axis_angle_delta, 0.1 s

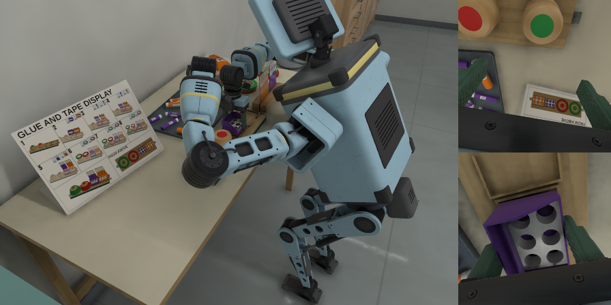R 411 105 54, -8 4 -100, -99 -14 8, 65. L 394 341 198, 20 1 -98, 0 100 1, 110. Base. Camera -242 1021 833, 46 -62 -64, -81 -58 -3

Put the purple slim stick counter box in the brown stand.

right position: 0.2 -0.2 -0.1; rotation: 0.82 0.12 -0.56 0.3; gripper: 6.3
left position: 0.0 0.0 0.0
base: 0.0 0.0 0.0
